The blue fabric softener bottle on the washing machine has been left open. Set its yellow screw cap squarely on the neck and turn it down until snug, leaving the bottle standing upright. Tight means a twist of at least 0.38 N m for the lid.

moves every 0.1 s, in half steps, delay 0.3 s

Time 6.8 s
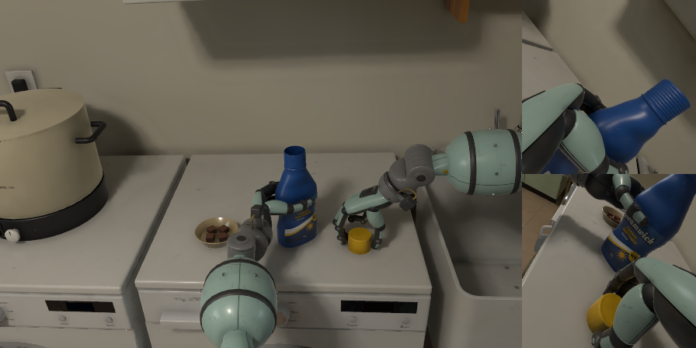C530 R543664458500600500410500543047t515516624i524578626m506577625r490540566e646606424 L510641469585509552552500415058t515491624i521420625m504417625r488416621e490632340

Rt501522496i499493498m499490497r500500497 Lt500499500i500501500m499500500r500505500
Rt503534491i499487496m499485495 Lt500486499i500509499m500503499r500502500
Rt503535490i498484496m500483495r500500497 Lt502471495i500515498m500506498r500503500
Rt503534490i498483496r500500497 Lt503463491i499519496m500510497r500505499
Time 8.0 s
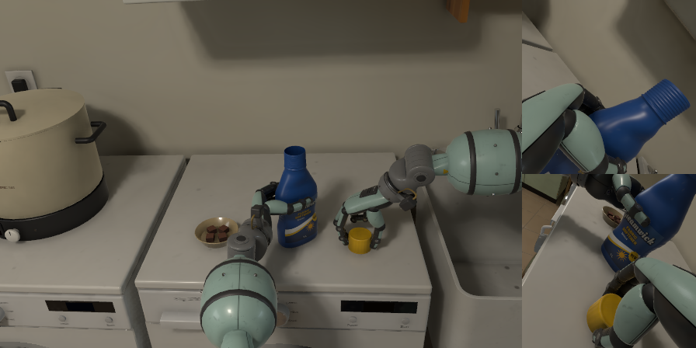C530 R543664458500600500410500543041t516518624i524573625m507575625r490541559e646606424 L510641469585508552552500415049t515486624i521423625m504423625r487423622e490632340

hold
hold
R502480498 L502476486
R502458498 L503462479e478480499
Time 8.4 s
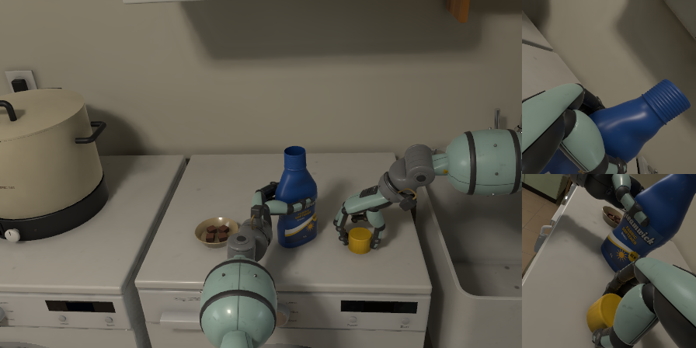C530 R543664458500600500410500543041t516518624i524573625m507575625r490542556e646606424 L510641469585509552552500415049t515486625i521423625m504422625r487423622e490632340

R501434496 L503464459
R501418496502502500500 L506478435
R501404496 L509486428
R501400496500502500500 L510490438
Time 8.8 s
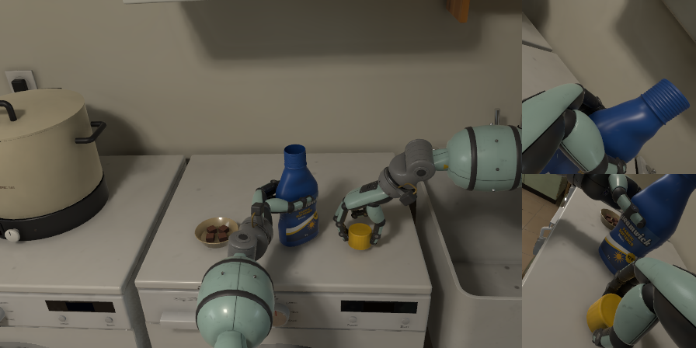C530 R543660458500600500410500543041t516518624i524573625m507575625r490543556e646605425 L511638468585509552552500415049t515486624i521423625m504422625r487423622e486631338

R499398496 L510498454
R499400496500502500500 L508504469
R500398498500504500500 L506512483
R498398498e460466515 L503516492
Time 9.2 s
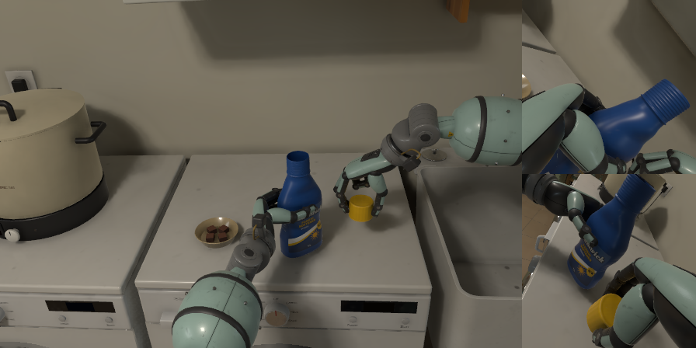C530 R543640458500600501410500545041t516518624i524573625m507575625r490543556e646599425 L511637455585508553553500415049t514486624i521423625m504422625r487423622e470629327

R487402494500502500500e449462515 L503508494
R472406489500502500500
R448430487500504500500
R423456482500504500500
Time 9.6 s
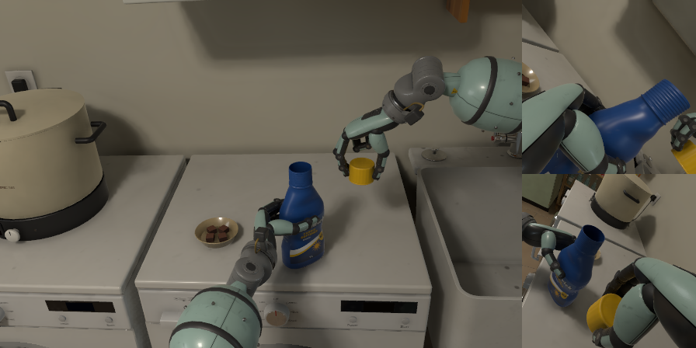C530 R543618458500600500411500546041t516518624i524573625m507575625r490543556e643592427 L512641451585509552552500415049t515486624i521423625m504422625r487423622e470633323

R415484481 L504496498
R419498480500502500500
R437500484
R458500487
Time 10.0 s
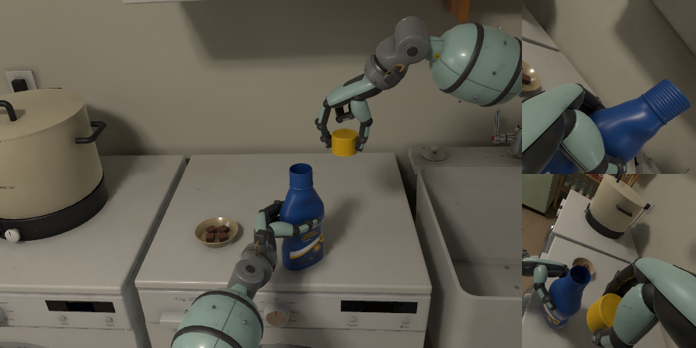C530 R531603456500600500412500548041t516518624i524573625m507575625r490543556e629585430 L512641451585508552552500415049t515486625i521423625m504422625r487423622e470633323

R481500492
hold
hold
R497506492502498500500
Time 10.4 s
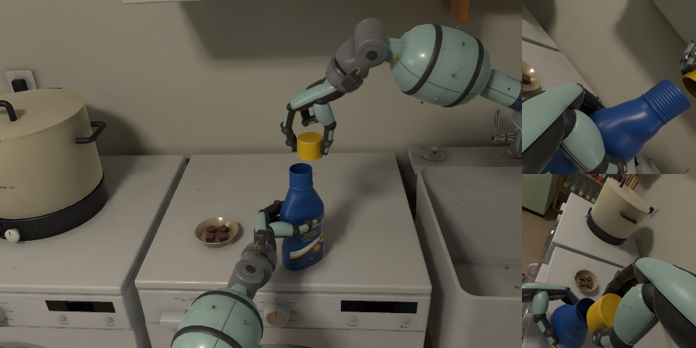C530 R517602453500600500413501549041t516518624i524573625m507575625r490543556e616583431 L512641451585508552552500415049t515486625i521423625m504423625r487423622e470633323

R488512485504494499500
R486512484504492499500
R490510487502494500500
R495510493500494500500
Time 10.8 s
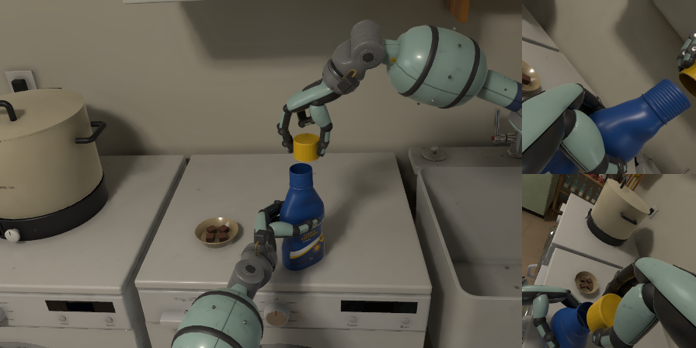C530 R515603452500600500413500549041t516518624i524573625m507575625r490543556e615583431 L512641451585508552552501415049t515486625i521423625m504423625r487423622e470634323

R499512496500492500500
R504512498500490502500
R504510498500488502500
R502508498500488500500
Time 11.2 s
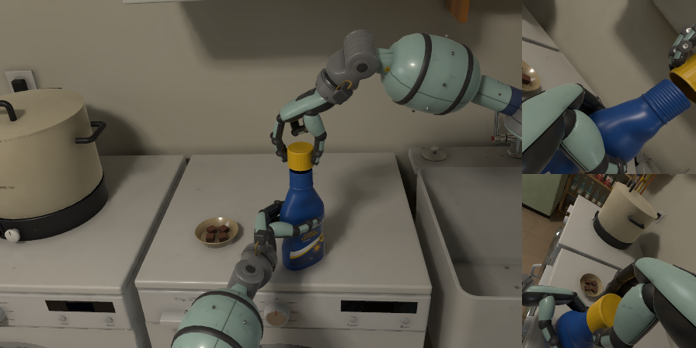C530 R512606450501600502410500544041t516518624i524573625m507575625r490543556e613585431 L512641451585508552552501415049t515486625i521423625m504423625r487423622e470634323

R502508498500490500500
hold
R504500498500498500500
hold
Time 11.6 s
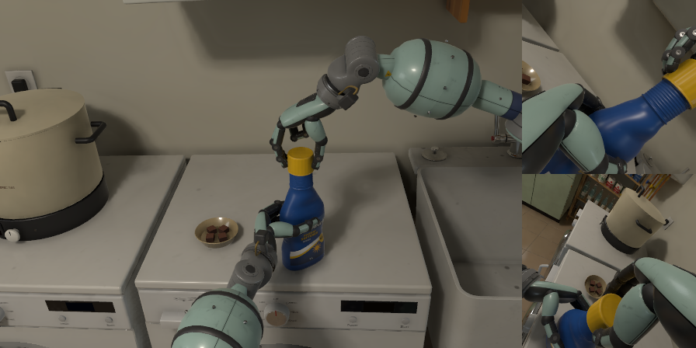C530 R513609450500600502407499536041t516518624i524573625m507575625r490543556e614587431 L512641451585508552552501415049t515486625i521423625m504423625r487423622e470634323

hold
R501512496
R501526496
R502530498
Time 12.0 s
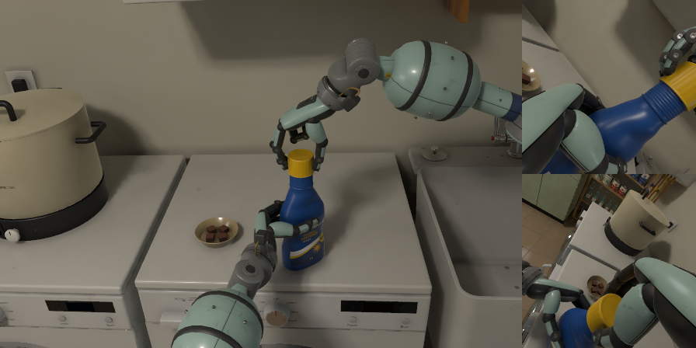C530 R513610450500600502406499534041t516518624i524573625m507575625r490543556e615587431 L512641451585508552552501415049t516486625i521423625m504423625r487423622e470634323

R502524500500504500500
R502514498500524500500
R502504498500546500500
R500504498500568500500
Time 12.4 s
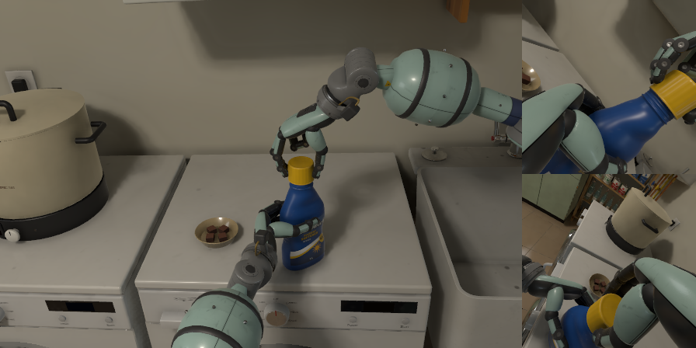C530 R513614450500600502406499534041t516518624i524573625m507575625r490543556e615589431 L512641451585508552552500415049t516486625i521423625m504423625r487423622e470634323

R500504500500586500500
R500504500500594500500
R500504500500594500500
R502504500502594498500
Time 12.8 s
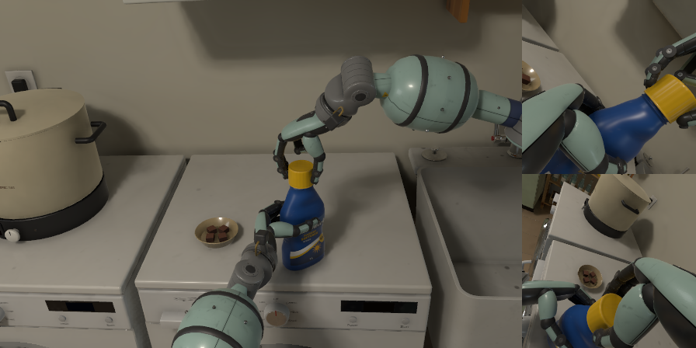C530 R512616450501600502421499562041t515518624i524573625m507575625r490543556e613588431 L512641451585508552552501415049t515486625i521423625m504423625r487423622e471634323

R502504498502592498500e410472477
R502504498500592500500e413444469
R502504500500594500500e408432457
R504504499502594498500t505534490r500501500e405438448
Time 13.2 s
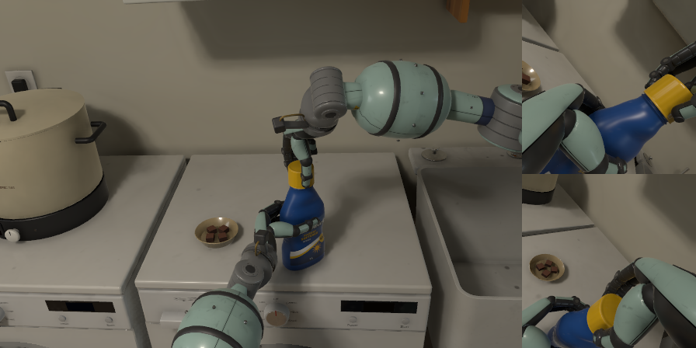C530 R512616450501600500481500598041t515518624i524573625m507575625r490543556e599584429 L512641451585508552552501415049t516486625i521423625m504423625r487423622e471634323

R504504499502594498500e402452440
R506502499500594500500e399472436
R508502497500590500500e401502438
R507502495502576500500e408518443
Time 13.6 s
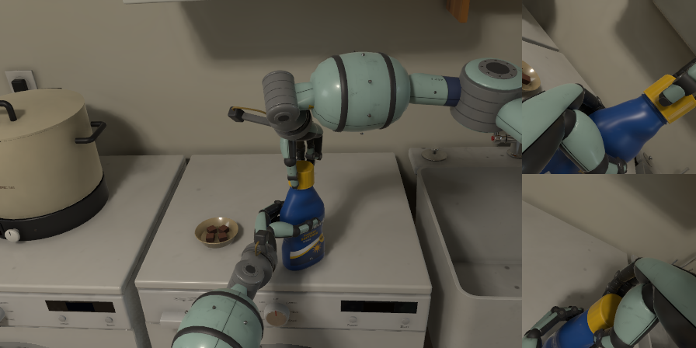C530 R512616451501600499549500587041t514518624i524573625m507575625r490543556e583569422 L512641451585508552552501415049t515486625i521423625m504422625r487423622e470634323

R507502495502558500500e416520444
R507500495502534500500e436522456
hold
R507500495500502500500
